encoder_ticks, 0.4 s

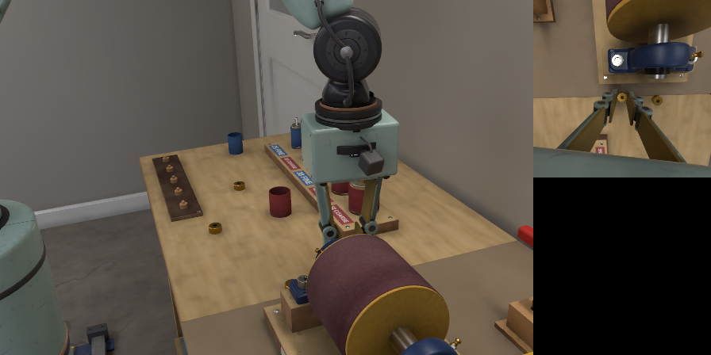R joints 117 36 114 0 30 -108, -287 -613 829, 0 0 -100, 16 99 0, 24. Torso joints 19. Base. Camera -930 -315 1300, 88 -24 -41, -29 -95 -6
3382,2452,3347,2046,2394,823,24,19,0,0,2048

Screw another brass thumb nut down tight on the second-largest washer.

3357,2409,3331,2046,2453,807,15,20,0,0,2048
